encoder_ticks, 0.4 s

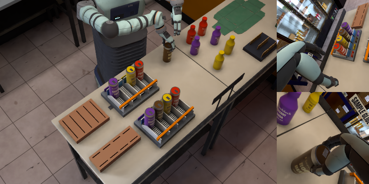R joints 119 22 -83 102 94 -89 115, 434 147 118, 0 0 -100, 92 39 0, 44, tips 12 11 105, 20 68 105, 5 68 105. L joints 132 57 -73 81 129 -106 75, 553 100 394, 0 0 -100, -97 24 0, 64, tips 13 -1 104, 20 -77 105, 6 -77 105. Torso joints 179. Base. Camera 1531 -537 1511, -52 23 -82, 41 91 0
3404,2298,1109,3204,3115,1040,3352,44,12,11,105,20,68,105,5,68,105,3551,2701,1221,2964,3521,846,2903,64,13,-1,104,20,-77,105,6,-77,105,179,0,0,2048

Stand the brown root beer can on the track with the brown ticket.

3424,2311,1123,3201,3146,1032,3338,29,14,31,101,19,57,104,5,57,103,3552,2701,1221,2966,3522,846,2905,64,13,-1,104,20,-77,105,6,-77,105,179,0,0,2048
